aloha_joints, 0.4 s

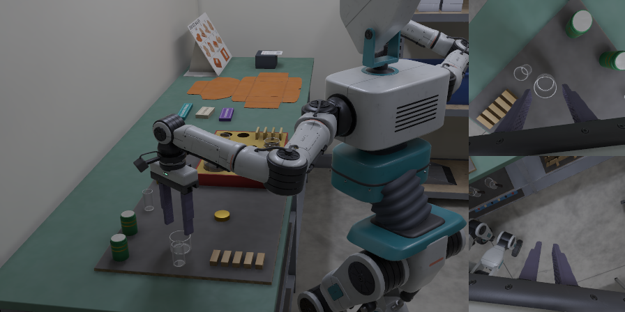R joints 98 70 -73 104 -81 113 22, 405 -377 183, 0 0 -100, 25 -97 0, 24. L joints 91 128 -82 107 -87 99 -100, 143 622 83, 0 -1 -100, 98 19 0, 66. Torso joints 271. Base. Camera -924 1153 802, 76 -50 -41, -56 -82 -3
[1.584, 2.235, -1.426, 1.860, -1.526, 1.724, -1.748, 0.52, 1.715, 1.216, -1.269, 1.816, -1.408, 1.980, 0.388, 0.18, 0.271, 0.000, 0.000, 0.000]

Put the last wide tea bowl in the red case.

[1.581, 2.241, -1.430, 1.857, -1.536, 1.717, -1.742, 0.52, 1.716, 1.216, -1.268, 1.816, -1.407, 1.981, 0.388, 0.18, 0.270, 0.000, 0.000, 0.000]
